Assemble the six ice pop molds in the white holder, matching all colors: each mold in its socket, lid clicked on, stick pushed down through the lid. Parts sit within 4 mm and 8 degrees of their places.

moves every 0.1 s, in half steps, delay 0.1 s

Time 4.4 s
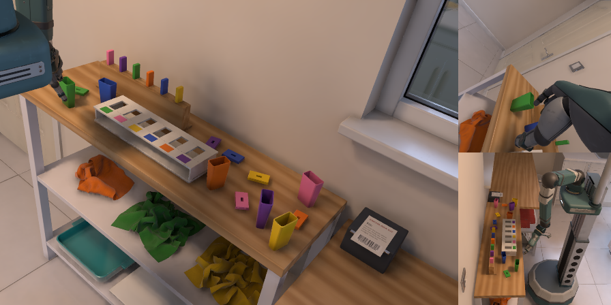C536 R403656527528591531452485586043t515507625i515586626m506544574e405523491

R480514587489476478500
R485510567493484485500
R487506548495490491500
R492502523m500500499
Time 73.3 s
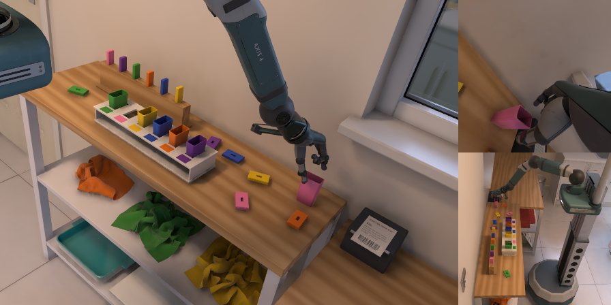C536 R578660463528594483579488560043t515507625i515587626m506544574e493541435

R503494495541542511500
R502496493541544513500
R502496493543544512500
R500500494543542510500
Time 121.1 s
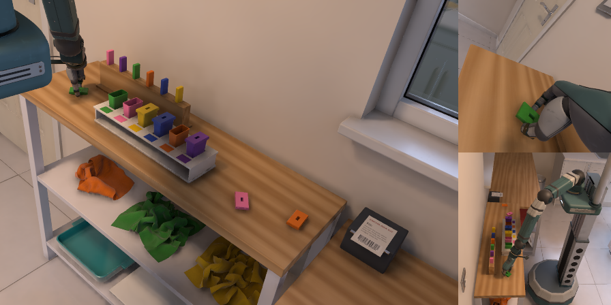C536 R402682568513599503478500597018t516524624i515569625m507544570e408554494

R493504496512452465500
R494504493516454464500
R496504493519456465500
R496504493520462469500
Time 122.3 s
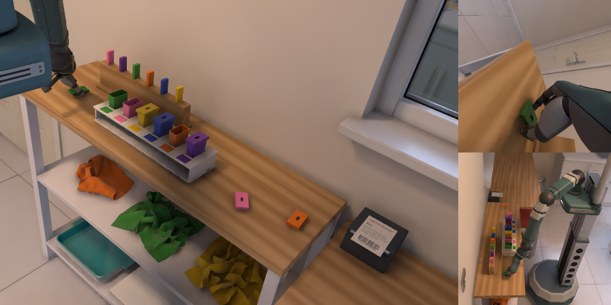C536 R401682567541584535435500576024t515520625i515574626m507544571e404555493

R502486501498508507500
R502474501498516515500t500495500i500505500m500500502
R503474503498528528500t500484500i500516500
R507484502497540539500
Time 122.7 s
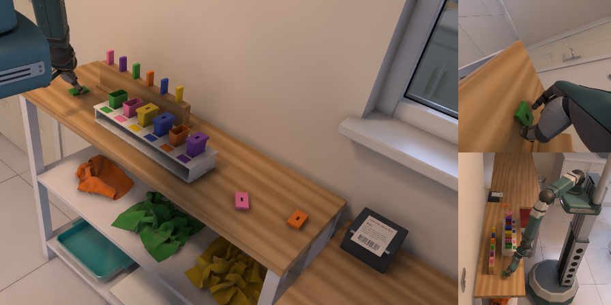C536 R402678567535589530444494583033t515514625i515580626m507544574e405551494

R507490504495546545500
R507492502495548547500
R507494502497546547500
R508496500497546547500
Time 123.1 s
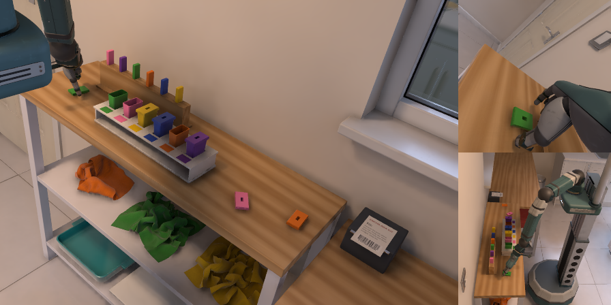C536 R402677568512598519479484596048t515504625i515590626m507544574e408549494

R508496500497546547500
R508498500497546547500
R508502500499546546500
R508506500499548546500
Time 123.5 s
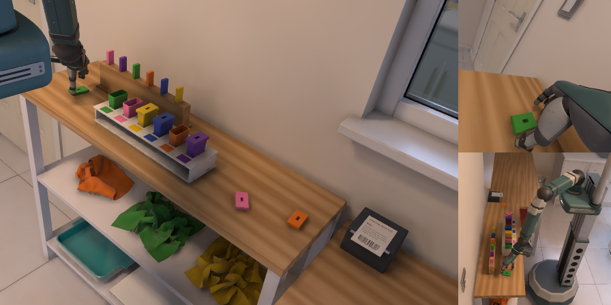C536 R403677568485597518518485597048t515503625i515590626m507544574e410550494

R508506500499546544500
R506506498498542542500
R503506497498536536500
R503506497500528527500
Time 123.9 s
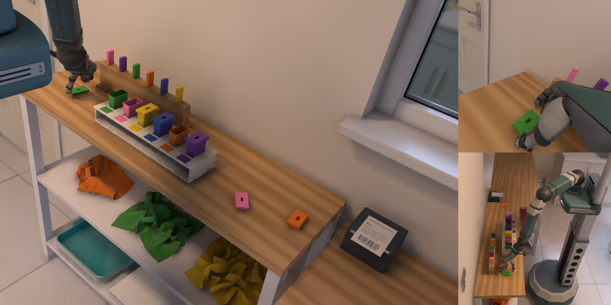C536 R403678567463589525549497587048t515503625i515590626m507544574e411552494

R504504499500516515500
hold
R500500500500500500500
R500500500
R500502500
R500510500
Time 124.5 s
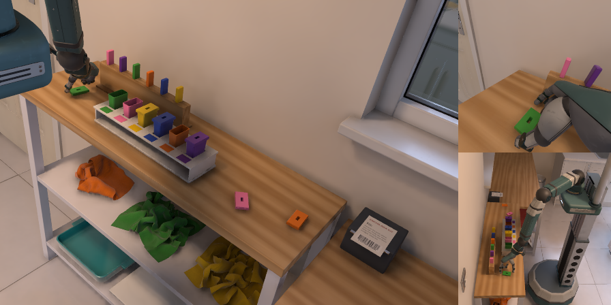C536 R403678568458587527555500584048t515503625i515590626m507544574e412553494

R500518500499498498500t500504500i500496500
R500516500
R500512500i500496500
Rt500503500i501496500
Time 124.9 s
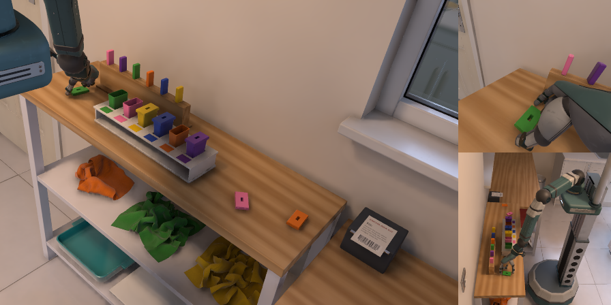C536 R403681568459587527554500584044t515506625i515587626m507544574e412556494

R502504499t500503500i501496500
Rt500503500i500496500
Rt500503500i500495500
Rt500503500
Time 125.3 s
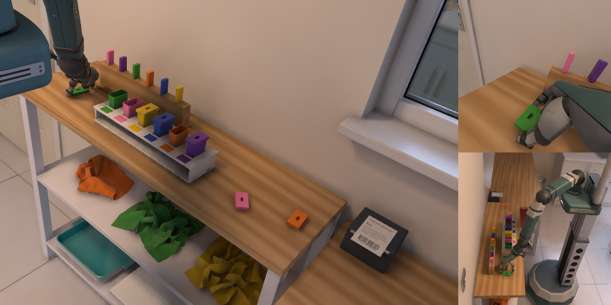C536 R403682568459587527554500584039t515509625i515583626m507544574e412557493

R500500500t500501500i500498500
Rt500502500m500500498
Rt500503500i500497500m500500497
R500500500499498498500m500500497
R499498502493488490500m500500497
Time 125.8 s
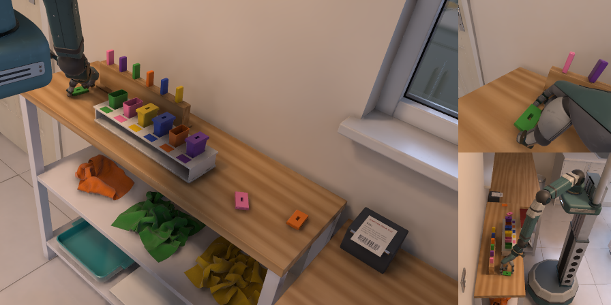C536 R403682568459587526554500584038t515509625i515581626m507544571e412557493

R497498505487476479500
R495498506484466469500
R495498504485460465500
R495498504488460468500
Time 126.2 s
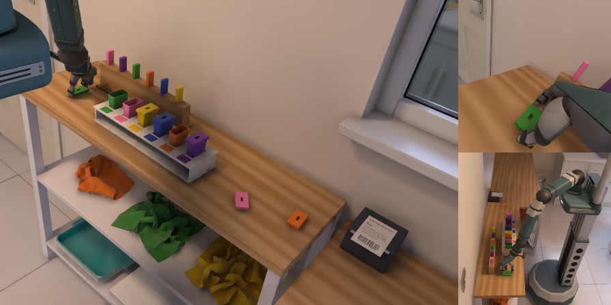C536 R403682568474596510534500594038t515509625i515581626m507544569e411554494

R495498504493468475500
R496498501496482487500t500501500i500499500
Rt500499500i500501500
R500498500t500496500i500503500
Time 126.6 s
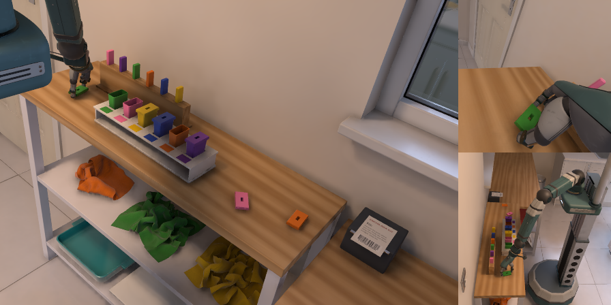C536 R402682568484599503519500598039t515509625i515582626m507544569e410554494

R500498500500500500500i500503500
Rt500498500i500504500
Rt500501500m500500502
Rt500504500i500496500m500500505
R501500498i500496500
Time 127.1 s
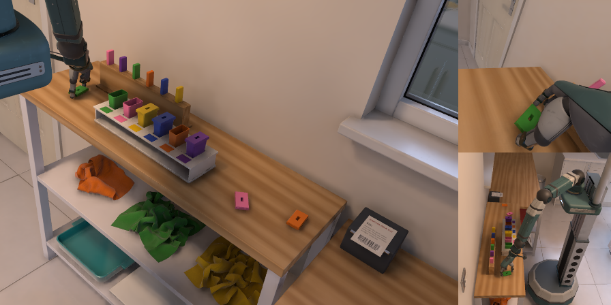C536 R402682568484599503519500598043t515507625i515586626m507544570e410554494

Rt500504500
R501500498t500503500i500496500
Rt500499500
Rt500502500i500497500
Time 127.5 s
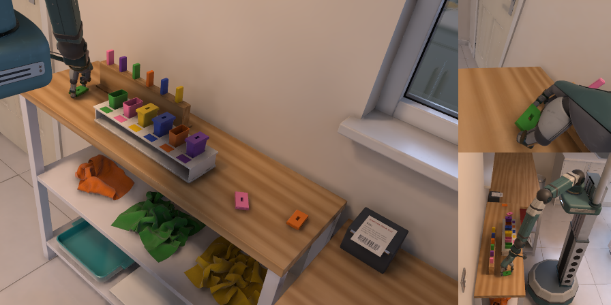C536 R403682568484599503519500598038t515510625i515582626m507544574e410553494

Rt501507500i501494500m500500497
R501498498t501511499i501491499
R510482491500502500500m500500497
R521464481500504500500t500511499i500489499m500500497
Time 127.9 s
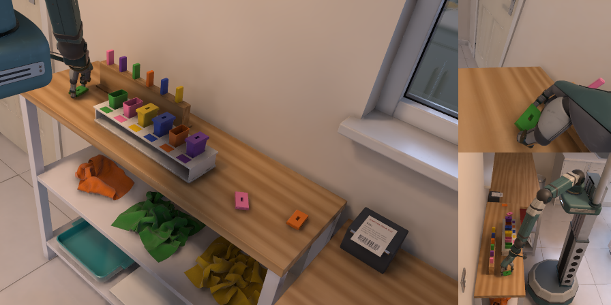C536 R403681567484599503519500598036t515511625i515581626m507544572e410552494

R540450467500506500500t500511499m500500497
R556446452500510500500i501489499m500500497
R565446445500512500500m500500497
R566448442498512499500
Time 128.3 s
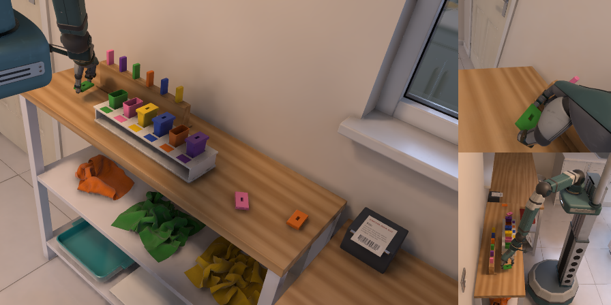C536 R412671560484599505525499597036t515511624i515581626m507544568e416537494

R568450440498512499500m500500497
R570452439498514499500
R571456439498516501500m500500497
R572458441500516500500
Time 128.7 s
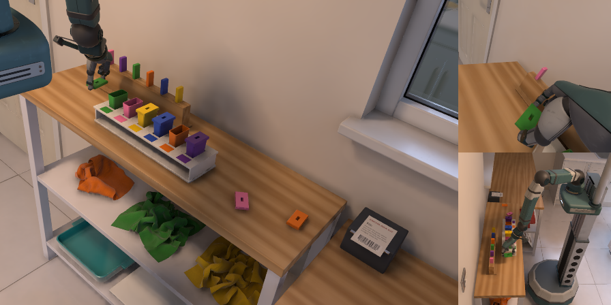C536 R426661547485599505534500594036t515511624i515581626m507544565e425523491

R568466442499516498500
R562478448498514499500m500501499
R545498463498510501500
R529512477500506500500
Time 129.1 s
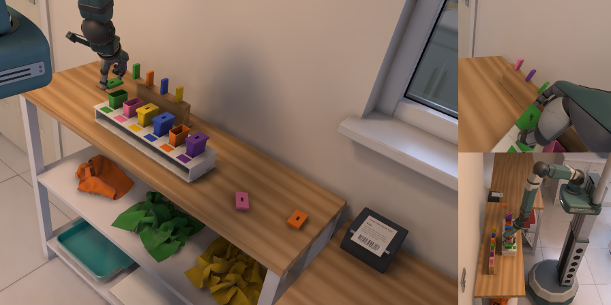C536 R439655536486599507544500590036t515511624i515581626m507544563e433517487

R515512487500504500500
R507506496
hold
hold
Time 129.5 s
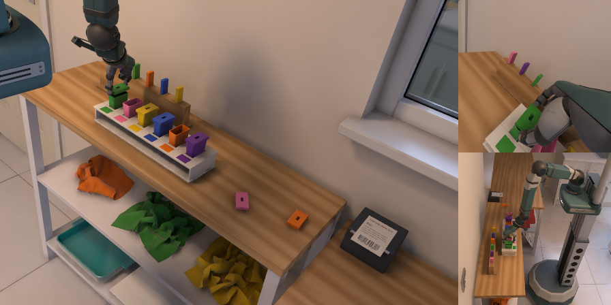C536 R442657534486599507546500589036t515511624i515581626m507545563e434519487

R500502500
R499504498
R499506498
R500508500
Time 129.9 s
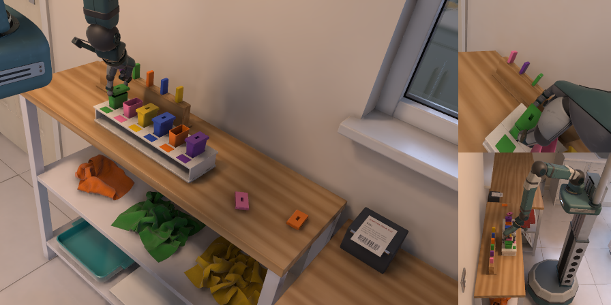C536 R442657534486599507546500589036t515511624i515581626m507545563e434519488

R500510500
R500510500t501508500i500492499
R500506500t500503500i500497500
Rt500499500i500501500
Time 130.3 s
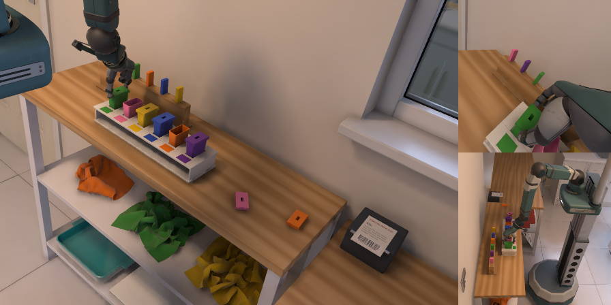C536 R442659534486599507546500589038t515510624i515581626m507545563e434521488

Rt500497500i500503500
Rt500496500i500505500
hold
Rm500499503
R500496500m500499507
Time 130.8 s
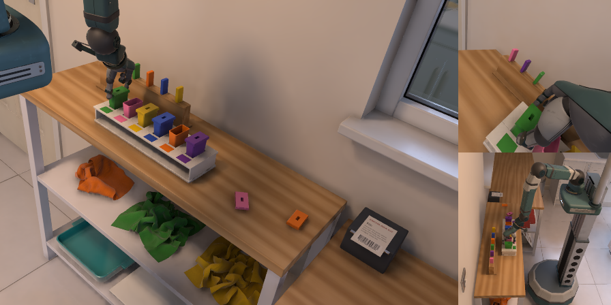C536 R442659534486599507546500589044t515507624i515586626m507545563e434521488

R500482500m500499509
R498470492
R483476465t500501500m500500505
R471490440498498501500
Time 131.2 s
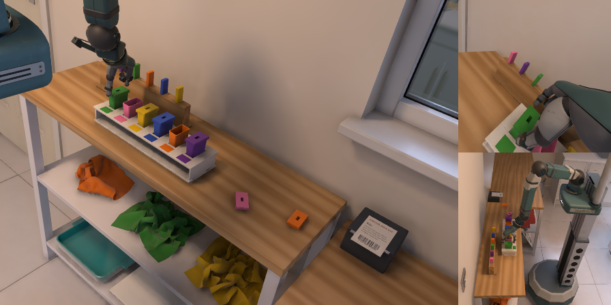C536 R441655533486599507546500589044t515506624i515586626m507543572e434516487

R475504453
R490514480
R498520499500500500500
R501522502
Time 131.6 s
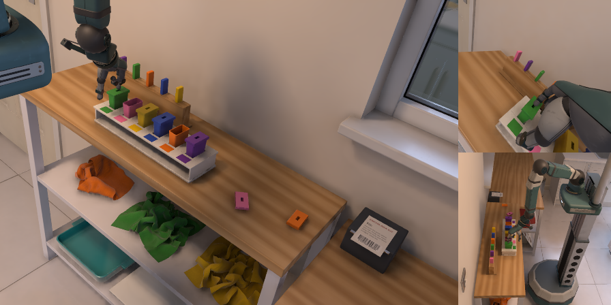C536 R437656525486599507545501589043t515507624i515586626m507543574e433517487

R499524498i500502500
R498528499
R498528499
hold
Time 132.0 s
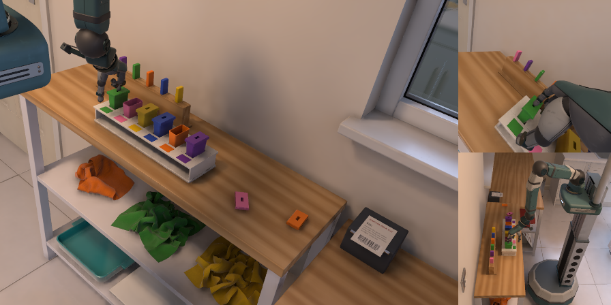C536 R438657525487599510545497589043t515507624i516585625m507543574e433519488

Ri499503500
hold
R498520501i498504501
R498496501
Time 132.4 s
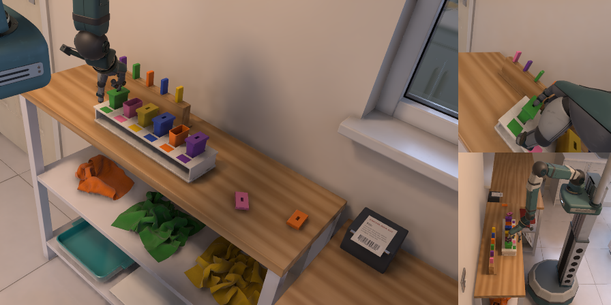C536 R438657525487599511545496589043t515507624i516586625m507543574e434519488

R505470494490502503500t500505500i499495501
R531450478492510502500i500491500
R561446452496518501500i501491500
R582462438498524501500t500504500
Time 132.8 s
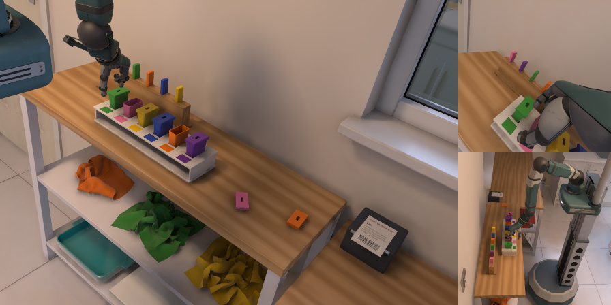C536 R444649520487599508551500586036t515511624i515580626m507543574e437510483

R591480435498526501500i500498500
R593492434498528501500t500503500
R592498433500528500500t501500500i500498499
R594502430499528498500t500504500i500494499m500500499
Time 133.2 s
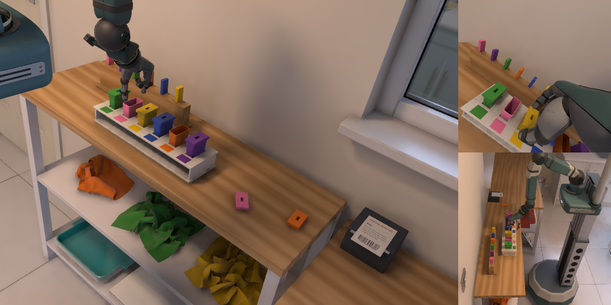C536 R462646507488599510567501574031t515514624i515577626m507543574e450507475

R596504429499528498500t500502500i500498500m499500500
R596506429499530498500i500502500
R596508429499530498500m500500501
R594510430499528498500
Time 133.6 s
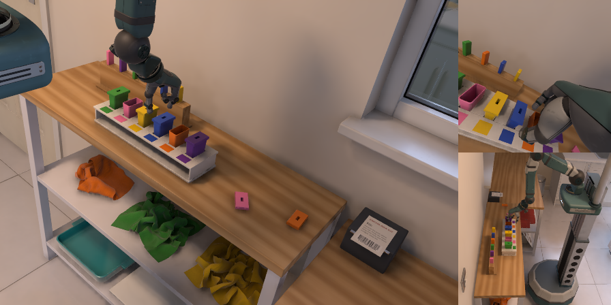C536 R481647494491599512581500559029t515516624i515577625m506543574e464508466

R594512430498528499500
R594514430498528501500
R594516430499528498500
R594520430499526498500
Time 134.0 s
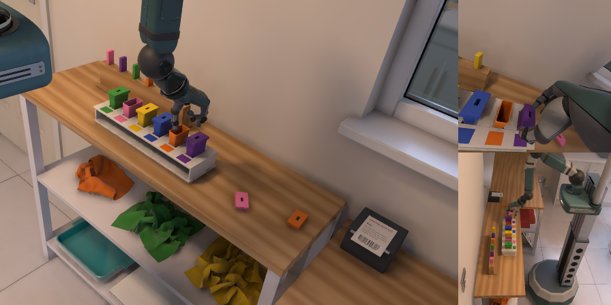C536 R501650480493599514591500541029t515516624i515578625m506543574e476511455

R591524429498524499500
R589530429498524499500
R586536432499522498500
R583546435499520498500
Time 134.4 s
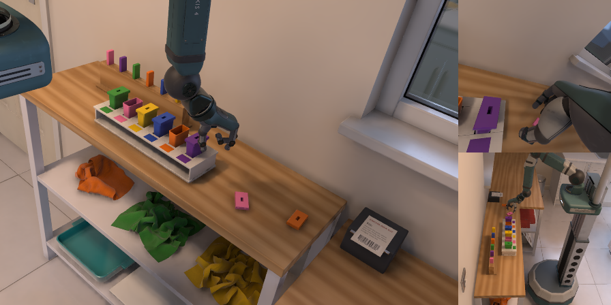C536 R519657467496599514597500525029t515516624i515578625m506543574e485517444

R578556441499518498500
R566568449500516500500
R551576460500512500500
R530570474
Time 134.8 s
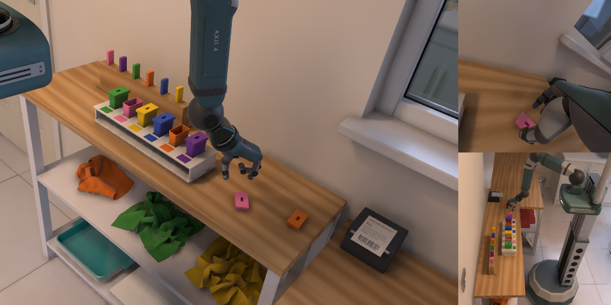C536 R533670457497599514599501514029t515516624i515578625m506543574e492532436

R514558485499502498500
R505532494
hold
hold
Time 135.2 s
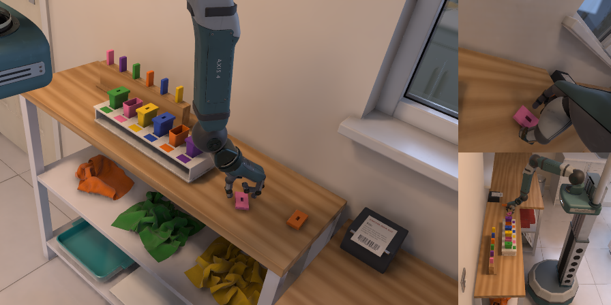C536 R535678455498599514599500513029t515516624i515578625m506543574e493540435

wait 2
R502510499
R502518499t500505500i500496500
R500518500
R498514501t500505500i500496500
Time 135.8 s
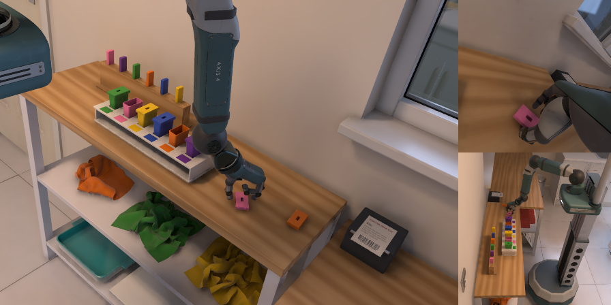C536 R535680455498599514599500513026t515518624i515576625m506543574e493542435

R500508500t500504500i500496500
Rt500504500i500496500
Rt500504500i500496500
Rt500504500i500496500
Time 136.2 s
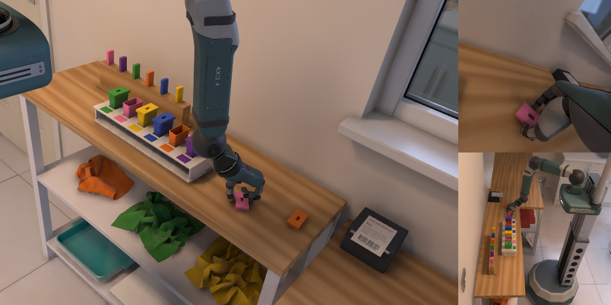C536 R535682455498599514599500513019t515523625i515571625m506543574e493543435

Rt500501500i500499500
Rt500502499i500498499m500500498
Rt500504499i500496499m500500497
Rm500500497
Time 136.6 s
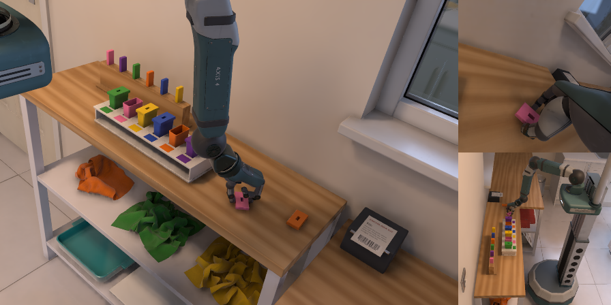C536 R535682455498599514599500513018t515524624i515570625m506543573e493543435

R500502500502502499500m500500497
R499502498511514501500
R498502494521528502500
R496504493532540501500
